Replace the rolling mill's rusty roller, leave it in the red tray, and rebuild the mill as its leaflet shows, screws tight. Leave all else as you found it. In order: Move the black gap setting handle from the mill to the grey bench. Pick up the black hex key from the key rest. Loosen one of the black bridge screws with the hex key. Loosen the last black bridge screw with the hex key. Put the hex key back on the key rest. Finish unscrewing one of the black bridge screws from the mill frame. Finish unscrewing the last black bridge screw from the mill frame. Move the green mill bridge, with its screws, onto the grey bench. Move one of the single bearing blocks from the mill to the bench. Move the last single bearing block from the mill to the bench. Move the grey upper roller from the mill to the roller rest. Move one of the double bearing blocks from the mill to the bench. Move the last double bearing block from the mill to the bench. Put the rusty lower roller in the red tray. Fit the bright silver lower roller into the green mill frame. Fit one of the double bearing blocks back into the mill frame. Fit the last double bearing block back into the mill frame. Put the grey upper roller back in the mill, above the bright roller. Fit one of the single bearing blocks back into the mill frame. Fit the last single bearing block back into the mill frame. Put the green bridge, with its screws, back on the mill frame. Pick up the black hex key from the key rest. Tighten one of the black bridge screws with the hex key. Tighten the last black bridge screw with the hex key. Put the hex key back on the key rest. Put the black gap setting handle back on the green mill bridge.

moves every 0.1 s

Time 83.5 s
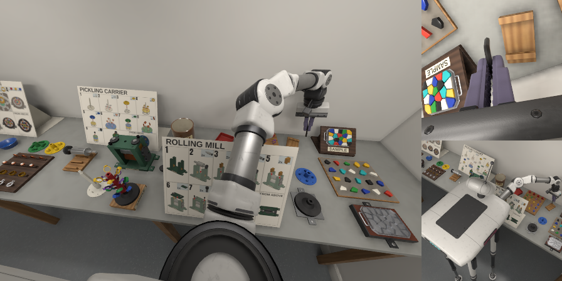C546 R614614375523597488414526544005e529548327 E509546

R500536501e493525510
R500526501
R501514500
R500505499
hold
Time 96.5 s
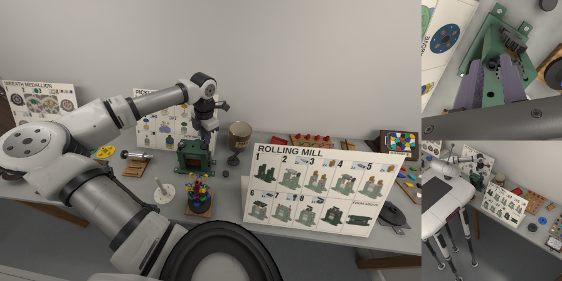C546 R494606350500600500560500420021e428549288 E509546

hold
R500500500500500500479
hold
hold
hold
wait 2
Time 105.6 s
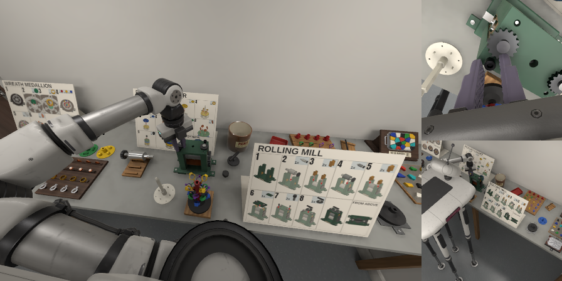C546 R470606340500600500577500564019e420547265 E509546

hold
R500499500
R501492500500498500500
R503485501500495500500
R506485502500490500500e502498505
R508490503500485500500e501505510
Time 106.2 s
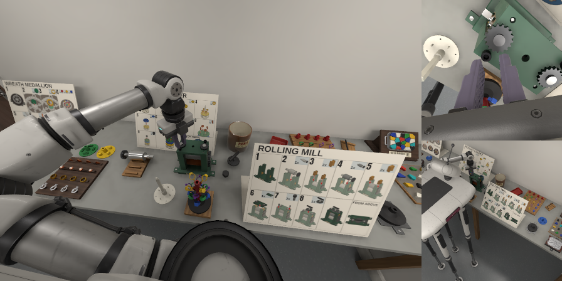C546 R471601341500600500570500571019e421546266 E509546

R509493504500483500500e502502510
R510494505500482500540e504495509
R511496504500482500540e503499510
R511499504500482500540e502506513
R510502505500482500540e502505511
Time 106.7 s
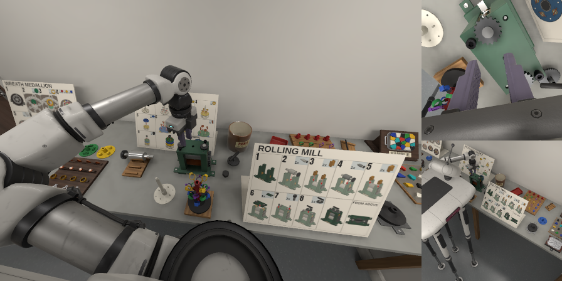C546 R476599343500600500546500589029e422547271 E509546

R510503505500482500540
R510504504500482500540
R510504503500483500500
R508504503500486500500e502499506
R505503502500490500500e500506507
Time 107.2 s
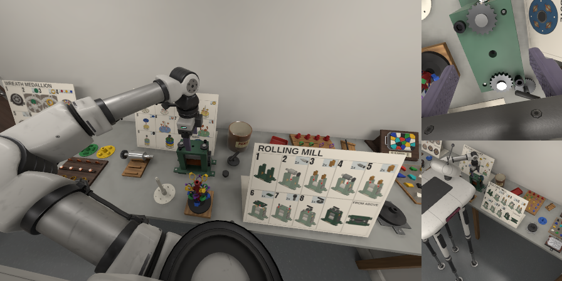C546 R481601345499600500516501599084e424545275 E509546

R503502501500494500500
hold
hold
hold
R499510501501501499500
R498520501
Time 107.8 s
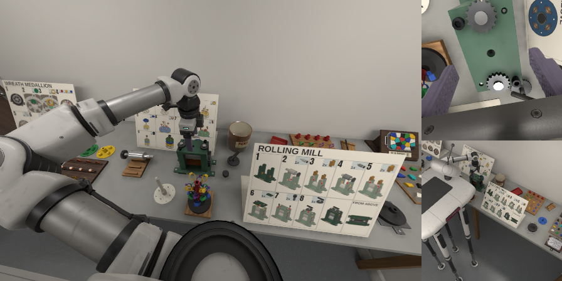C546 R482603346500600500511500599084e424547276 E509546

R499523500
R500520500
R500512500
hold
R500500500
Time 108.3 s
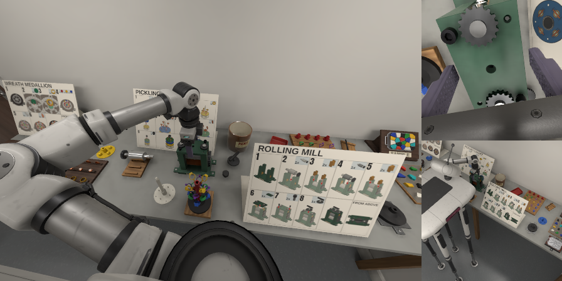C546 R481611345500600500512500599084e422550277 E509546

R500500500500500500460
R500500500500500500460
R500500500500500500460
hold
R500500500500500500460
R500500501500500500490
R500500500500500500490
R500500500500500500490
hold
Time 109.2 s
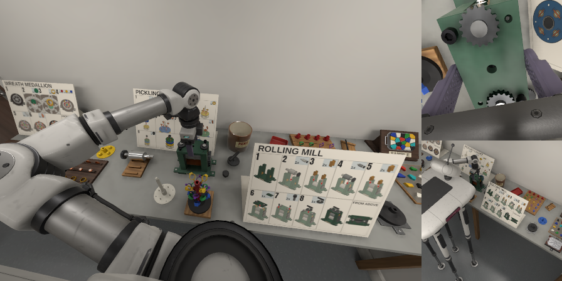C546 R482611345500600500512500599072e422550277 E509546

hold
hold
hold
R500494500
R500490500
R500490500
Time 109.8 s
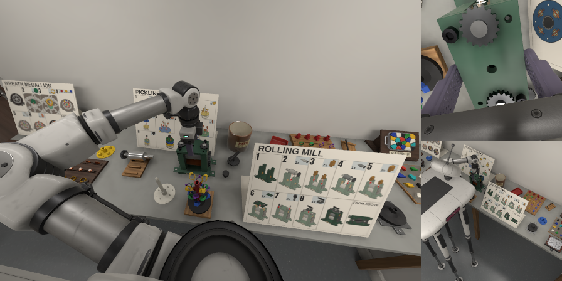C546 R481610345500600500512500599072e423550276 E509546

hold
R500496500
hold
hold
R500495500
hold
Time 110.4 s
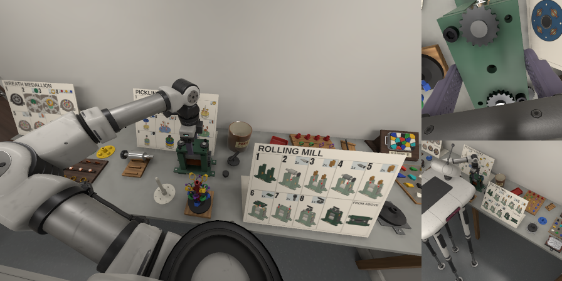C546 R481609345500600500512500599072e423549276 E509546

Re497511502
Re495521505
Re495523506
R498494498e496516502
R492486495e496506494
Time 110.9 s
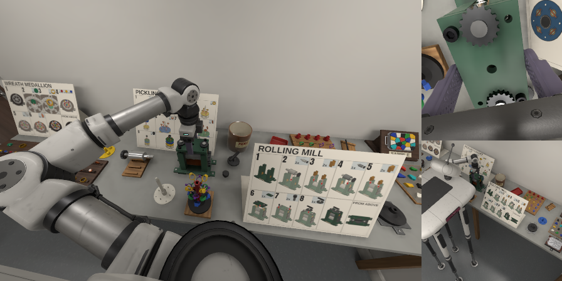C546 R481608345500600500512500599072e421558278 E509546

R482482490e494499483
R468485483e489500468
R459490477e487503458
R454492475e488504453
R454493476e493492450
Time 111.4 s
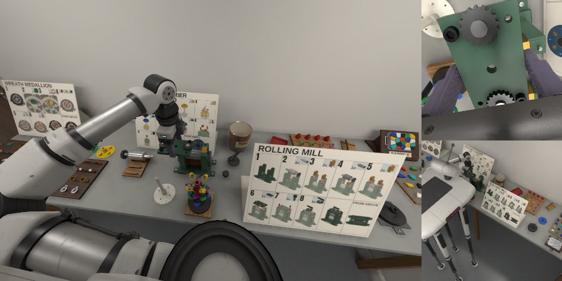C546 R465602336500600500512500599072e416559261 E509546

R454494476e497488450
R454494475
R454494475
R454496476e501502459
R454500476e505494460
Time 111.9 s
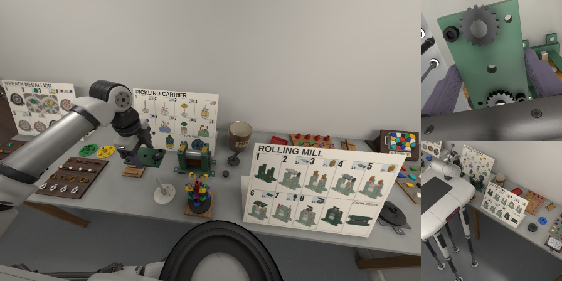C546 R440601324501600500512499599072e415558237 E509546

R456506476e506496464
R460517479e501517472
R468530483e496543482
R479541489e494564491
R487547493
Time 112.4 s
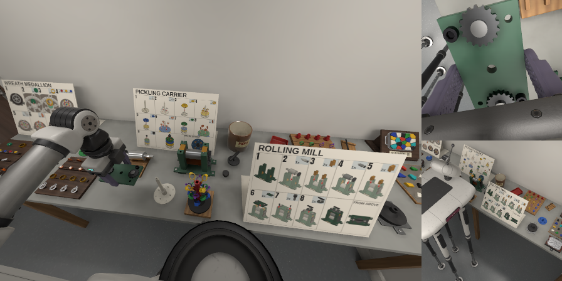C546 R421614313500600500512500599072e415573225 E509546

R493548497500499500500e503576502
R496544498e507580506
R499536499e510562505
R499524499e508535502
R501509499e505518502
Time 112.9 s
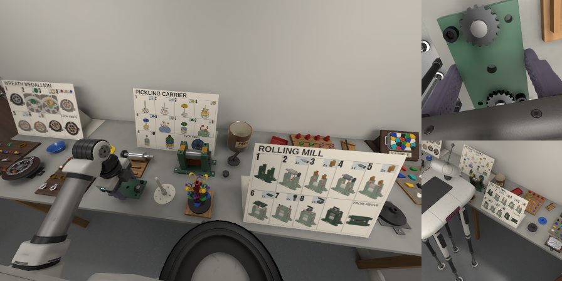C546 R419635312500600500512500599072e418604225 E509546

R501501500e501505501
Re499498501
hold
hold
R501505499e504512501
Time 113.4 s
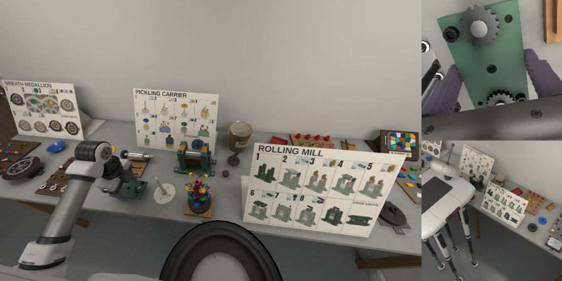C546 R419636312500600500512500599072e419605226 E509546

R501513499e508524502
R501515499e509525502
R500511499e508520502
R500508499e506514502
R501507499e506513502
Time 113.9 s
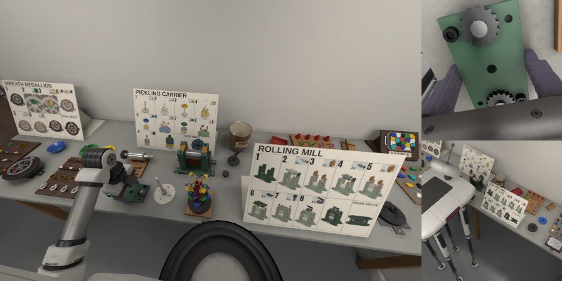C546 R419644312500600500512499599072e423616227 E509546

hold
hold
R500500500
hold
R500502500500499500512
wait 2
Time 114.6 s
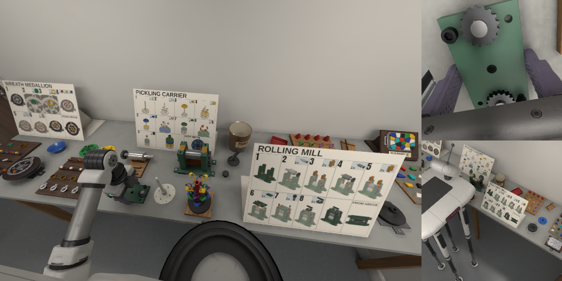C546 R419645312500600500511500599072e424618227 E509546

hold
hold
hold
R500499500
R501487501e492482498
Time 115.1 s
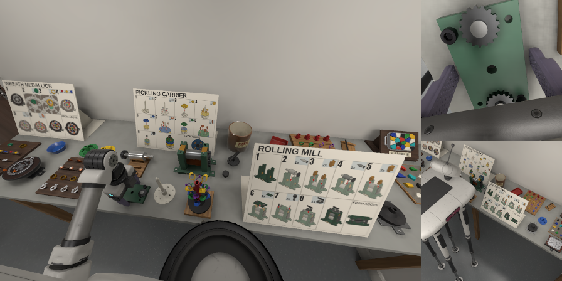C546 R419645312500600500511500599084e424618227 E509546

R503474502500502500500e484462497
R507470505500507501500e482452499
R513473509500512500500e484452502
R517476512500517500500e487453507
R519477513500519500460e489452508
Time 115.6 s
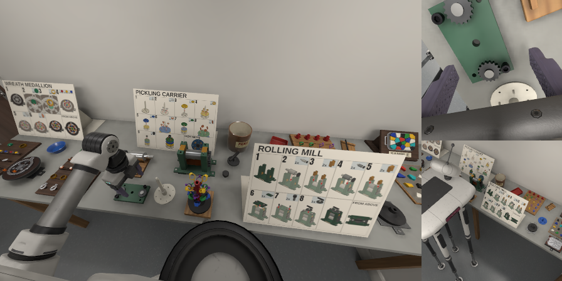C546 R424632315499600500527500596084e416596228 E509546

R520478513500519500460e492453511
R521479513500518499460e494453511
R521478514500519499500e497457514
R520478514500519500500
R520478514501519500461
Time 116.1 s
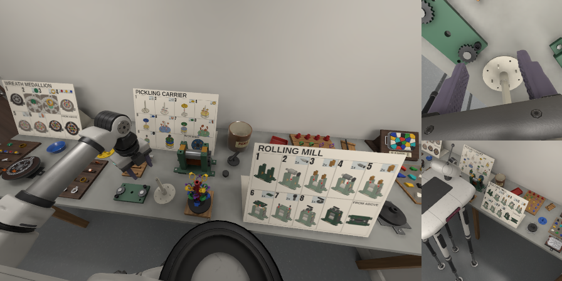C546 R434620322499600500558501582058e413573235 E509546

R520480514500519499500e500480519
R520479514500519499500e502472519
R521479514500518500500
R521480513500518500500
R520482514500519500500
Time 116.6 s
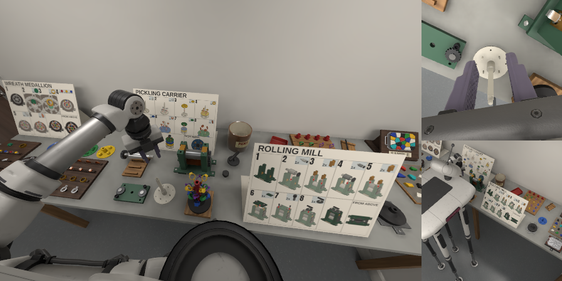C546 R446608330500600500584500554034e413563246 E509546

R520484514500519500500
R521487514500518500500e504486521
R522491514500518500500e506480519
R522495515500519500500e506485521
R523498516500519500500
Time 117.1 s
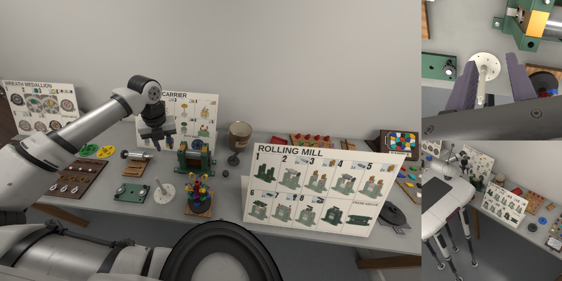C546 R458603338500600500597500522034e416556257 E509546

R523501516500519500500
R523504516500518500500
R523506515500517500500
R519507513500515499500
R514506510500511499500
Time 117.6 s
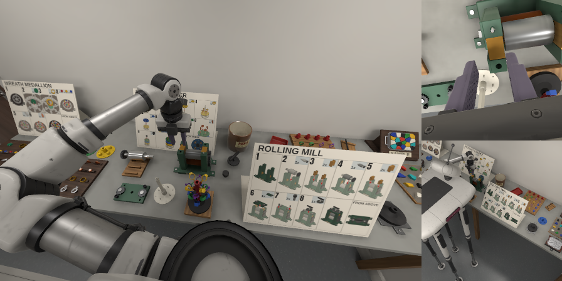C546 R469605346500600499600500492034e418558271 E509546

R507503506501506500500
R503501502
hold
hold
R500510500
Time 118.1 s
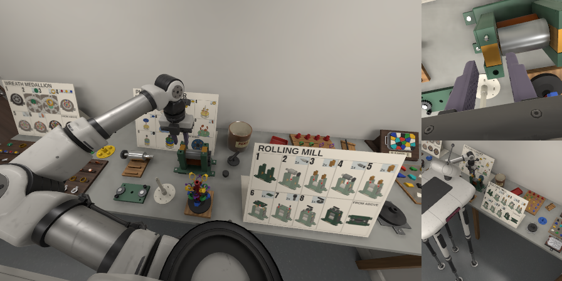C546 R470606347500600501599500488034e419558273 E509546

R500520500
R500523500
R500519500
R500512500
hold
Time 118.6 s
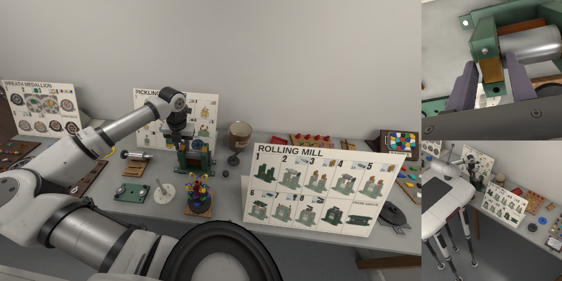C546 R470615347500600500599500489034e418563273 E509546

hold
R500500500499500499466
hold
R500500500500500500500
hold
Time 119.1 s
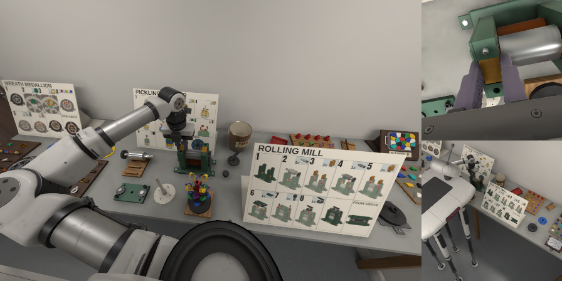C546 R470615347500600500599500489021e418563273 E509546

hold
hold
hold
hold
R500488500
R500476499
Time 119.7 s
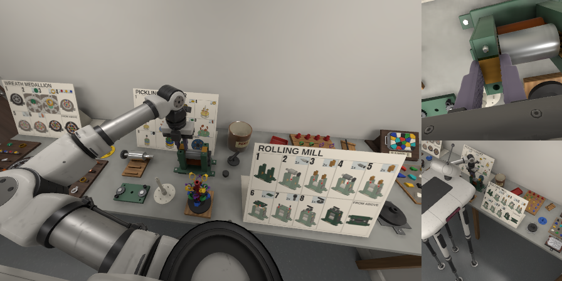C546 R470612347500600500599500489020e418562273 E509546

R500465499
R498462499
R484471493
R468486487
R461507486
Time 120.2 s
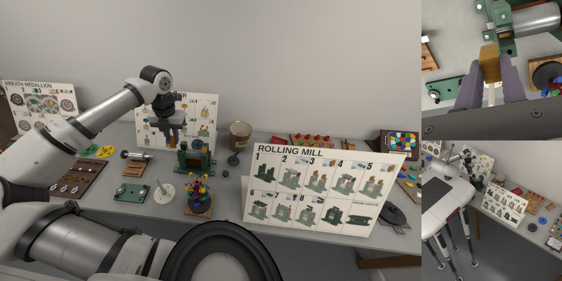C546 R461599343500600500599500489020e418556267 E509546

R463525487
R469538488
R475542490
R478544491
R480543493
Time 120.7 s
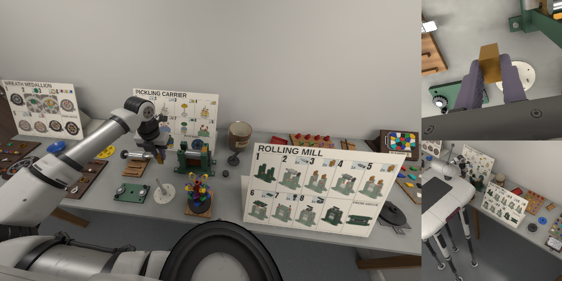C546 R447621337500600500599500488020e413567254 E509546

R484536494500499500500e497522488
R489526495e498518491
R494513497
R498504499
hold
hold
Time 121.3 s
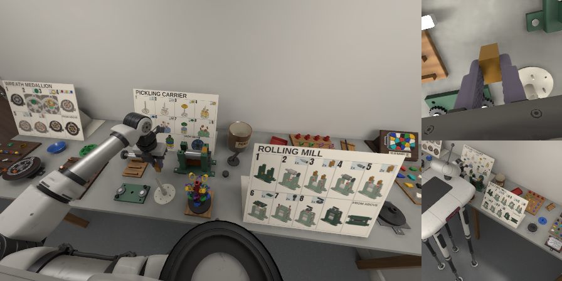C546 R443631336500600500599500489020e412575250 E509546

hold
hold
R500507500
R500515501
R500517501500501501500
R499514501
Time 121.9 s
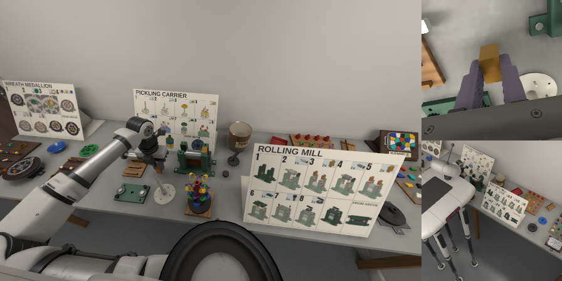C546 R443636336500600500599500489020e412577251 E509546

R500512500
R500509500
R500505500
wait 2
R500502499500500500514
hold
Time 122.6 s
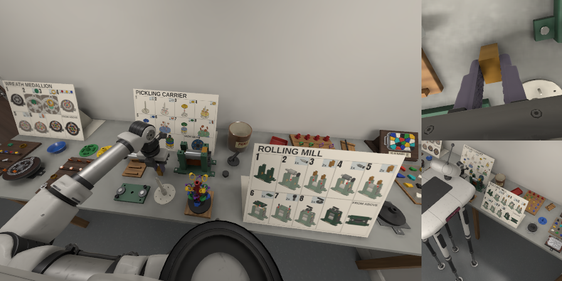C546 R443639336500600500599500488020e412579251 E509546

hold
hold
R500501500
hold
R500493500
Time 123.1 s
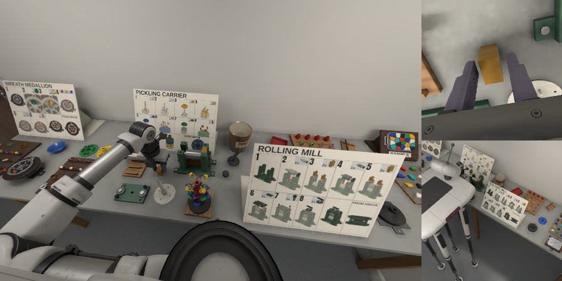C546 R443640336500600500599500488034e412579251 E509546

R501481500
R507470498
R517465495
R526464492
R533465491
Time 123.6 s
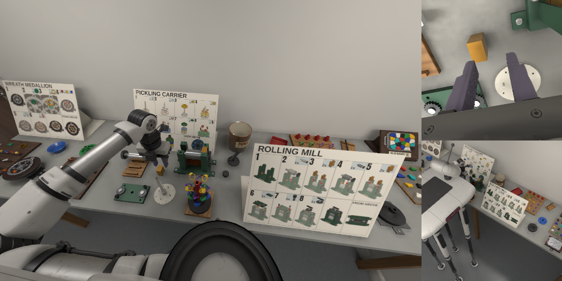C546 R449625334499600500599501488034e413571251 E509546

R536466490
R536466490
R537467491
R539469494
R542475502
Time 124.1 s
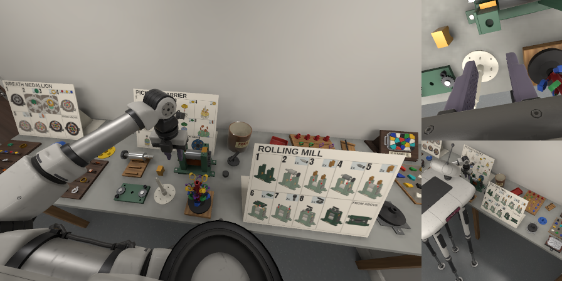C546 R469607330499600500599501489034e415560258 E509546

R544484511
R544494520
R540503526e516496547
R533508527
R525509523
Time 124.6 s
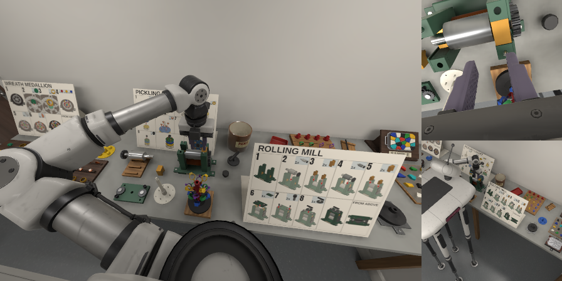C546 R490604340499600499599501489034e423554280 E509546

R515506515
R506503506
R501501502
hold
R500500500
R500505500500501499500
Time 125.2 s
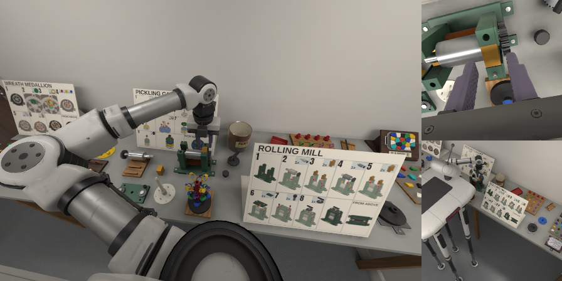C546 R494606344499600500599501489034e425554286 E509546

R499514500
R499521501
R500522501
R500516500
hold
